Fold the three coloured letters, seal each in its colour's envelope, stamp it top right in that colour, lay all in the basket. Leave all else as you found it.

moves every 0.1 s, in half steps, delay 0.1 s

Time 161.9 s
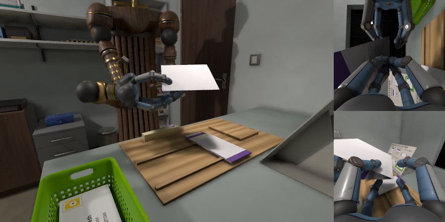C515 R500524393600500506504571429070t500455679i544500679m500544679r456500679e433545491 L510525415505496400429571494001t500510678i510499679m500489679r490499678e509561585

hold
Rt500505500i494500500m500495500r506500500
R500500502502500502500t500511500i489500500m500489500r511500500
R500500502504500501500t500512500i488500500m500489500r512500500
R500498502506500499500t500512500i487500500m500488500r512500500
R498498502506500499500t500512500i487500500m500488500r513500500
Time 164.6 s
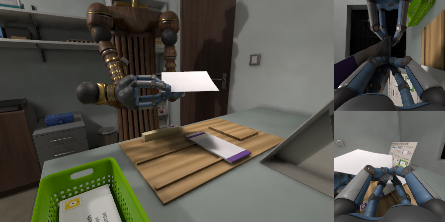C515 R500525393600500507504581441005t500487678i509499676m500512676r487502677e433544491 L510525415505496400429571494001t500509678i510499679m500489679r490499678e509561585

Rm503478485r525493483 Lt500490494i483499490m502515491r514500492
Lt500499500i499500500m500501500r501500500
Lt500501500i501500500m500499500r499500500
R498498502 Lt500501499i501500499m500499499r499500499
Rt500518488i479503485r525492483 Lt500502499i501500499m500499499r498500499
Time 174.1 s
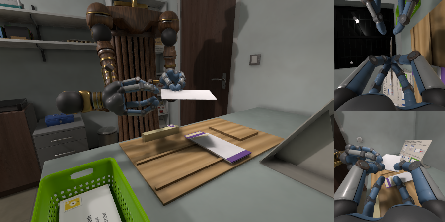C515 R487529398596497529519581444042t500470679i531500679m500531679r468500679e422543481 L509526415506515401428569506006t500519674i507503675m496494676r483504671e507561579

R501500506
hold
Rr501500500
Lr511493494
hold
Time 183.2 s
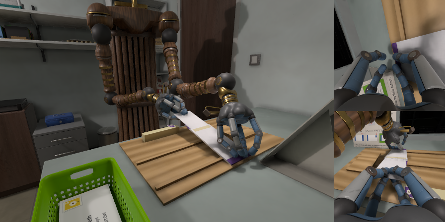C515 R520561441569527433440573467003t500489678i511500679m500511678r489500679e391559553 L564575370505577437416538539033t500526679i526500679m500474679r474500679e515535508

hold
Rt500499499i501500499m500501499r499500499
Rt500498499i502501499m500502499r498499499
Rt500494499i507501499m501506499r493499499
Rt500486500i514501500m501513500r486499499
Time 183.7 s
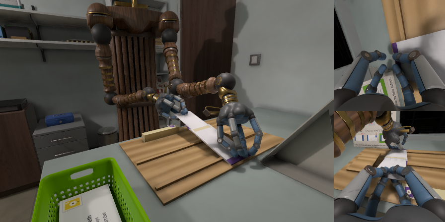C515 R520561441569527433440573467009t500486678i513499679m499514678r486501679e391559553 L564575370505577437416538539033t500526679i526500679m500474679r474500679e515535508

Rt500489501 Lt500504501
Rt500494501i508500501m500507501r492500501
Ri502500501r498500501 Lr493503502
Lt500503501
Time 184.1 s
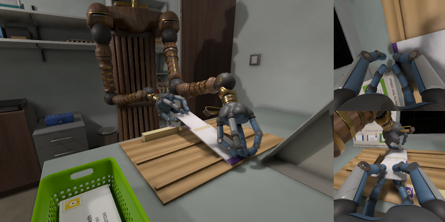C515 R520561441569527433440573467032t500474679i526500679m500526678r474500678e391559553 L564575370505577437416538539033t500527679i526500679m500474679r474500679e515535508

R496498503
R492496512
R486494523
R480492532505500505500e483496515
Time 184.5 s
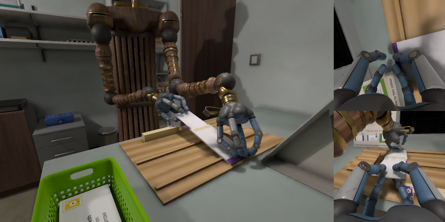C515 R519560443569527433440573467033t500474679i526500679m500526679r474500679e390559554 L564575370505577437416538539033t500527679i526500679m500474679r474500679e515535508

R478490533510500512500
R486494523520500521500
R492500514526502528500
R494500511528502529500
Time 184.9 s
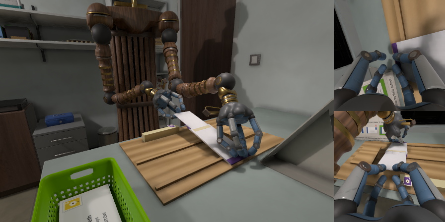C515 R515560449565542437432569475032t500474679i526500679m500526679r474500679e388559555 L564575370505577437416538539033t500527679i526500679m500474679r474500679e515534508

R494500509528502529500 Lt500502502
R498502502528502527500 Lr493504503
R506506491523502524500
R518508474513500516500
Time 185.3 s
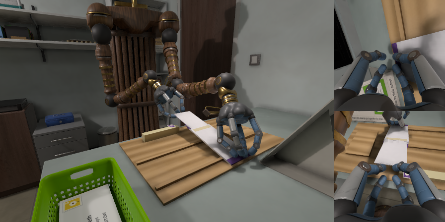C515 R514561450554565446419557488032t500474679i526500679m500526679r474500679e396561541 L564575370505577437416538539033t500526679i526500679m500474679r474500679e515534508

R527510458
R533512447 Lr493504502
R536510442
R535512438
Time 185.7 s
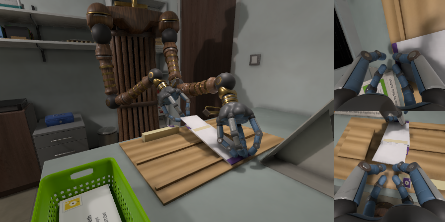C515 R520564440550570449416553490032t500474679i526500679m500526679r474500679e403560526 L564575370505577437416538539033t500526679i526500679m500474679r474500679e515535508

R533512439 Lt500503501
R530510443
R525510450 Lt500503500
R519508458
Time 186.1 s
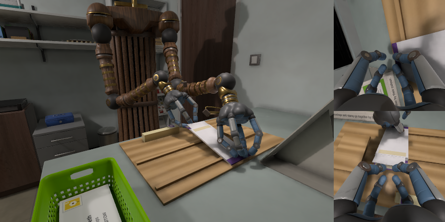C515 R527567427550570449416553491032t500474679i525500679m500526679r474500679e409558514 L564575370505577437416538539033t500526679i526500679m500474679r474500679e515535508

R514506469i501500500 Lr494504502
R510504478 Lt500502501
R508502486
hold
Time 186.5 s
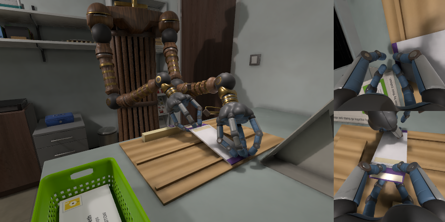C515 R530569420550570449416553490032t500474679i526500679m500526679r474500679e412556508 L564575370505577437416538539033t500527679i526500679m500474679r474500679e515535508

R500500500 Lt500501501
hold
hold
R503484504i502499500
R505470503
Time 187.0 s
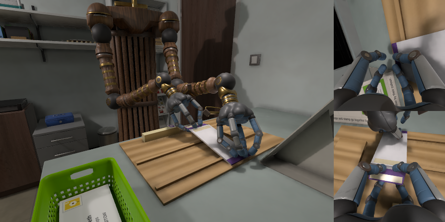C515 R531569420550570449416553490032t500474679i525500679m500526679r474500679e412556507 L564575370505577437416538539033t500526679i526500679m500474679r474500679e515535508

R506462499i501500500
R505462495
R508464486i499500500
R510472480
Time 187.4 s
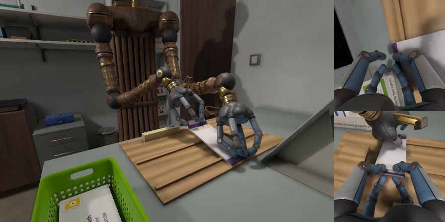C515 R532561419550570449416554490033t500474679i527500679m500526679r474500679e414555504 L564575370505577437416538539033t500526679i526500679m500474679r474500679e515535508

R514484475
R510496480
R489496506
R466498533500500498500
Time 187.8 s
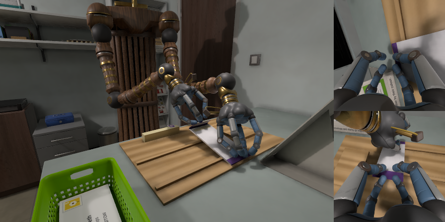C515 R534558414550570449416553490033t500474679i526500679m500526679r474500679e417552498 L564575370505577437416538539033t500526679i526500679m500474679r474500679e515535508

R458514538495498493500
R466532527490496488500
R482540503485496485500
R492542481482494481500
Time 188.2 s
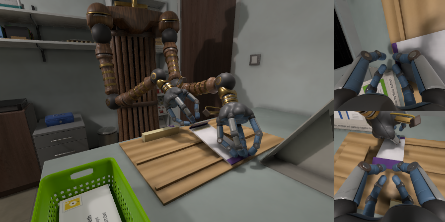C515 R527562421556564447420558486033t500474679i526500678m500526679r474500679e410557511 L564575370505577437416538539033t500526679i526500679m500474679r474500679e515535508

R498534468484488479500
R499522462486486478500
R503514463488488480500
R506510468489492484500
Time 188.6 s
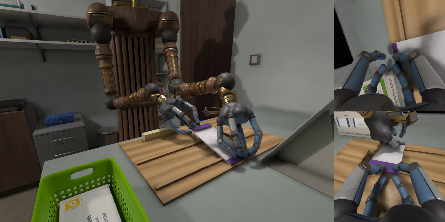C515 R527568413568549446431567473032t500474679i526500678m500526679r474500679e404559519 L564575370505577437416538539033t500526679i526500679m500474679r474500679e515535508

R505504483492496489500
hold
hold
R500498500
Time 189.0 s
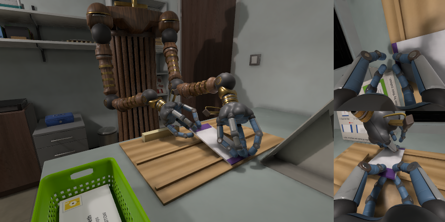C515 R528569410573542446436570468032t500474679i526500678m500526679r474500679e403559519 L564575370505577437416538539033t500526679i526500679m500474679r474500679e515535508

hold
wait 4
R500500500t500505500i496500500m500495500r505500500
hold
Rt500505500i496500500m500495500r505500500
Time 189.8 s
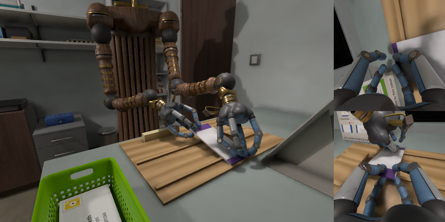C515 R529569410573542446436570468028t500477679i524500679m500524679r476500679e403559519 L564575370505577437416538539033t500526679i526500679m500474679r474500679e515535508

Rt500505500i495500500m500495500r506500500
Rt500505500m500495500r505500500
Rt500505500i495500500m500495500r506500500
Rt500500499i495500500m500494500r506500500
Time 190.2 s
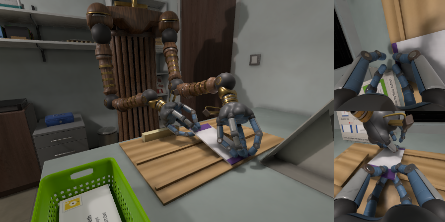C515 R529569410573542446436570468017t500482679i519500679m500518679r482500679e403559519 L564575370505577437416538539033t500526679i526500679m500474679r474500679e515535508

Ri495500500m500494499r501500499
Rt500502499i499500499m500498499r503500498
Rt500515493i483501489m501483489r519499488 Lr494505503
R500498502t500526485i468501476m501468476r534499476
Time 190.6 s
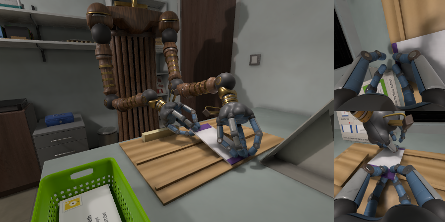C515 R529569410573542446436570468013t500483679i516499679m499515679r484501679e403559519 L564575370505577437416538539033t500526679i526500679m500474679r474500679e515535508

Rt500532477i459502466m502458464r543498464
Rt500529478i464504470m502459465r542497465
Rt500528479i465505472m503459466r541496466
L499494506
Ri466506472r541495466 L502472512t500501500r493504502
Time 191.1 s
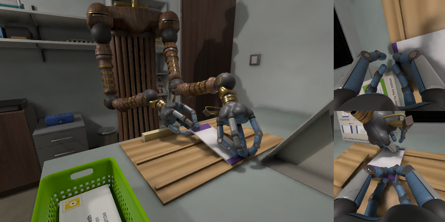C515 R529569409573541445436570468006t500487677i511497675m498513677r488503677e403559519 L564575371505577437416538539033t500526679i526500679m500474679r474500679e515535508

L508446519t500499500
L515426528r501498499
L521420537r505496498
Ri466508473r541493466 L526420542
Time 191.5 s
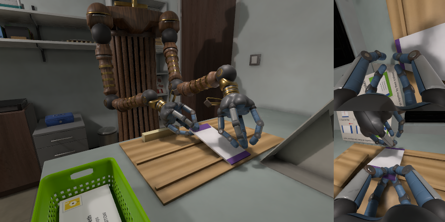C515 R529569409573541445436570468006t500487677i511497675m498513677r488503677e403559519 L566565374505577436416538539033t500526679i526500679m500474679r468504681e515535509

L526428540e506492491
L520440533r502499499
L512460520
L506482509
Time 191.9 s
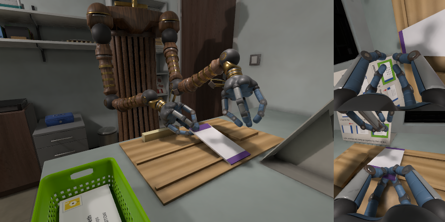C515 R529569410573541445436570468006t500487677i511497675m498513677r488503677e403559519 L571549382505577436416538539033t500526679i526500679m500474679r473500679e516535509

Rt499528480i466510473m504459465r541492466
L500496502
hold
hold
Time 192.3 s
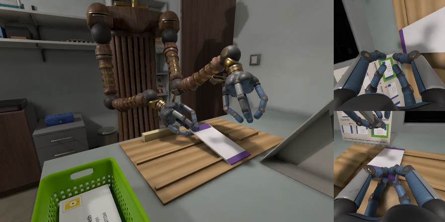C515 R529569409573541445436570468006t500487677i511497675m498513677r488503677e403559519 L572547383505577437416537539033t500526679i526500679m500474679r474500679e516535508

Rt499528480i466511473r541491466
R498500502t499528479r541490465
hold
Rt499528479i467512473
R498500502t499528479i467513473
Rt499528479r541489465
Rt499528479i467514473m505459464 Lt500501500i501500500r499500500
Rt499528479 Lt500512504i517500506m500488504r483500506
Rt498528479r541488465 Lt500539508i555500508m500461508r444500508
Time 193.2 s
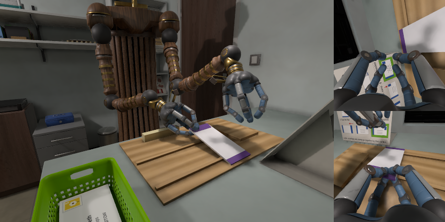C515 R529569410573541445437570467006t500487677i511497675m498513677r488503677e403560520 L572547383505577437416538539034t500527679i527500679m500474679r473500679e517535508

Rt498528479i467515473 Lt500564504i596500492m500434504r404500492
Rt498528479 Lt500559498i594500477m500431496r406500477
Rt498528479i467516474r541487465 Lt500545492i561500475m500452492r439500476
Rt498528480m505458464 Lt500525493i527500484r474500484
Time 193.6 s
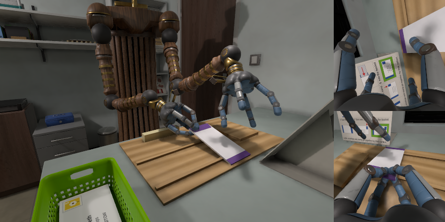C515 R529569410573541445437570467006t500487677i511497675m498513677r488502677e403560520 L572547383505577437416538539169t500594684i624500673m500405684r375500673e516535508

Ri468517474m506459464r540486465 Lt500512496i514500490m500491497r487500489
Rt500527479i468518474 Li509500493r491500493
Ri469518474
R496496503r540485464 L499498504t500492500m500503500
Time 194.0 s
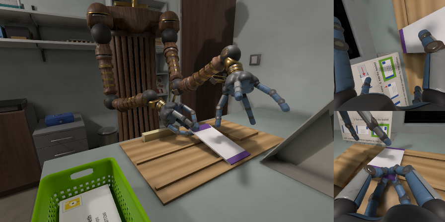C515 R529569410573541445437570467006t500487677i511497676m498513677r488502677e403560520 L572547383505577437416538539195t500611679i645500659m500390679r355500659e516535508

R482478501498498500500 L497494519502496502500t500486500m500508500
R465458498494498499500i468519474 L498490535503490504500m500512500
R448440496491498496500t498528480m505458464r541486465 L497486551503486506500t500491500m500511500
R438428493487498494500t498528479r540485465 L495486562503486506500t500494500m500511500
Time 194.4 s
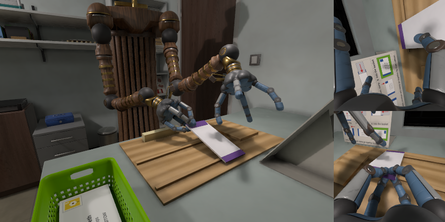C515 R524563409574538445438570464006t500487677i511497675m499512677r488502677e402560522 L572546389507578438413535535177t500598679i643500660m500401679r354500657e516536510

R431430489479496498500t498528479i468519474m505459465 L496484564501486506500t500495500m500511500
R425438480472496503500t498528479 L496488566501484508500t500495500m500511500
R420450472465496507500t498528479i468520474 L492490565501484508500t500494500m500511500
R416460467459496510500t498528479r540484465 L487490561500486508500t500493500m500511500
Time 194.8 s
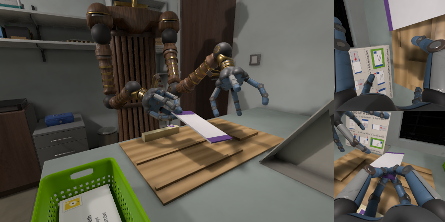C515 R508548406576528441438562451006t500487677i511497675m499512677r488502677e399561529 L572543403510579439408531525157t500590679i643500660m500414679r354500657e513541517

R416466465458496512500t498528479 L480492557499486506500t500492500m500511500
R414466463458496512500t498528479i468521474 L475496552499486506500t500492500m500511500
R414468463458494512500t497529479 L470500544497488507500t500492500m500511500
R414468463458494514500t497529479r540483465 L462504538498488509500t500492500m500512500
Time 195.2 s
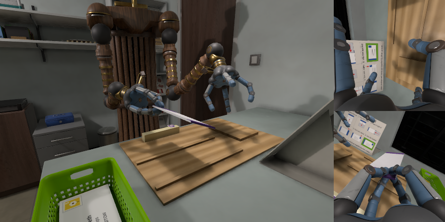C515 R489541398576516437436537433006t500487677i511497676m499512677r488502677e396561534 L567542415513578439405526514133t500580679i643500660m500427679r354500657e510547525

R414468463456496514500t497529479 L457506532498486509500t500492500m500512500
R416470465452496515500t497529479i468522474 L455508529499486506500t500492500m500512500
R423474468451496519500t497529479 L452510525499486506500t500491500m500512500
R431476470448498526500t497529479r540482465 L449510522500486508500t500489500m500513500
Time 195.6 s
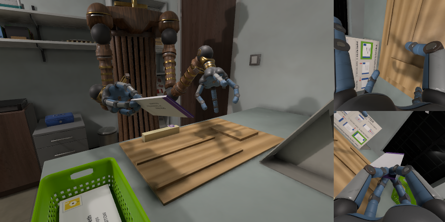C515 R470534390577503436436503423006t500487677i511497676m499512677r488502677e395561533 L558543422515578439402521503109t500570679i643500660m500441679r354500657e507552535

R443480476448500528500t497529479 L447512520502486510500t500488500m500513497
R454486482449502530500t497529478m505459464 L447512520504484509500t500488500m500513492
R460490483449504530500t497529478i468522473 L447510520506482509500t500487500m500512489
R465492486451504532500t497529478r540481465 L447510520506482509500t500487498m500511487
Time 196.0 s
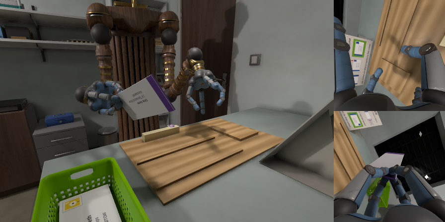C515 R458530385577496436440459431006t500487677i511497676m499512677r488502677e394561530 L546546426517580442401514491078t500555679i643500660m500458674r354500657e503554542

R470494489451506532500t497529478 L449512520508482511500t500487492m500504493
R474494491451506532500t497529478 L449510520510480510500t500488488m500504495
R476496490451506532500t497529478m506459464 L448510518510480510500t500489487m500504498
R476496490451506534500t497529478 L450514516512480510500t500490494m500504497
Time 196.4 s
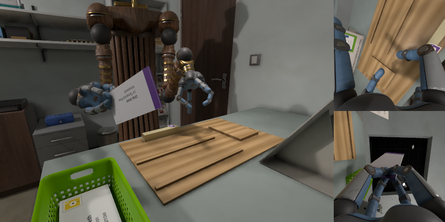C515 R451528382576491436453424455006t500487677i511497676m499512677r488502677e393561528 L535549431519585450403508477052t500538669i643500660m500466664r354500657e500555544

R476496492451506534500t497529478 L456516512512482510500t500492498i500499500m500514492r505500504
R480496494453506533500t497529478r540480464 L461516509512484510500t500502502i503500497m500501500r501500500
R487498496453506533500t497529478 L467516506512486510500t500502497i503500497r499500499
R489496498454508535500t497529478 L471516506512486508500t500501497
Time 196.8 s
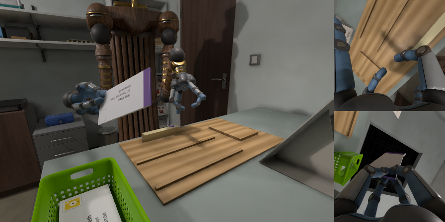C515 R446528380576487437475404489006t500487677i511497676m499512677r488502677e393561526 L525553433519590460407503464039t500532666i643500661m500474660r357500659e497554542

R492496500454508535500t497529478 L474516505512488508500i503500498m500503499r499500500
R496496501454508535500t497529478r540479464 L476514504510490508500t500492496i499500500m500514492r505500505
R498498500454508537500t497529478 L480514504509492506500t500501500i503500497m500501500r501500501
R500498502454508537500t497529478r540479465 L482512503509492504500t500501501m500494503r499500499
